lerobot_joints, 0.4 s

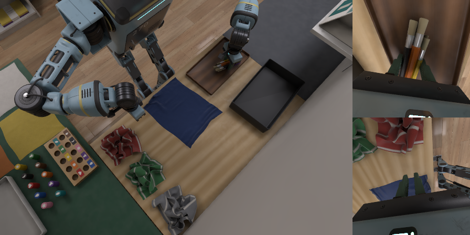R joints 105 75 -83 131 -94 90 -34, 371 -331 132, 1 -1 -100, -100 0 -1, 16. L joints 100 50 -93 110 77 -79 -51, 454 236 30, -1 -1 -100, -93 37 0, 44. Torso joints 426. Base. Camera 721 -421 1004, -23 23 -94, 70 71 0
{"right_j1.pos": 104.6, "right_j2.pos": 75.1, "right_j3.pos": -83.0, "right_j4.pos": 131.0, "right_j5.pos": -94.4, "right_j6.pos": 89.8, "right_j7.pos": -34.2, "right_grip.pos": 14, "left_j1.pos": 100.2, "left_j2.pos": 50.3, "left_j3.pos": -93.3, "left_j4.pos": 110.1, "left_j5.pos": 77.0, "left_j6.pos": -79.5, "left_j7.pos": -50.5, "left_grip.pos": 40, "t1.pos": 426.1, "forward.pos": 0.0, "left.pos": 0.0, "turn_left.pos": 0.0}

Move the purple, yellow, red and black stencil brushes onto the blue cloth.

{"right_j1.pos": 104.6, "right_j2.pos": 75.1, "right_j3.pos": -83.0, "right_j4.pos": 131.0, "right_j5.pos": -94.4, "right_j6.pos": 89.8, "right_j7.pos": -34.2, "right_grip.pos": 14, "left_j1.pos": 102.1, "left_j2.pos": 50.9, "left_j3.pos": -91.7, "left_j4.pos": 111.9, "left_j5.pos": 79.1, "left_j6.pos": -82.0, "left_j7.pos": -50.0, "left_grip.pos": 37, "t1.pos": 426.1, "forward.pos": 0.0, "left.pos": 0.0, "turn_left.pos": 0.0}
